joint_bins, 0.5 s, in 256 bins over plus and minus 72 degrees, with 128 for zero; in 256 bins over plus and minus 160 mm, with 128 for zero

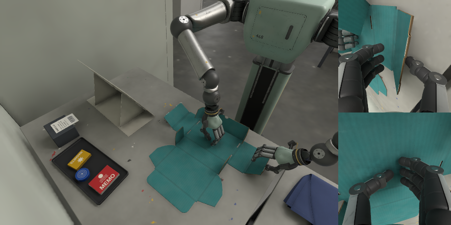R joints 90 18 -114 92 -51 -5 72, 545 -6 818, 13 23 -96, -3 97 23, 10, tips 0 -11 139, 23 16 144, 0 17 146, -23 18 146. L joints 91 60 -123 98 -28 24 44, 522 224 838, 10 -64 -76, -1 76 -64, 40, tips 0 29 145, 23 -28 146, 0 -28 146, -23 -28 146. Torso joints 735. Base. Camera 1096 234 1583, -52 -48 -71, -66 75 -3

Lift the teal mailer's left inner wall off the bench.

128 128 128 128 128 128 128 40 128 127 128 128 129 128 128 129 128 128 128 128 128 125 131 132 127 123 133 81 128 128 128 128 128 128 128 128 128 128 128 128 128 128 128 128
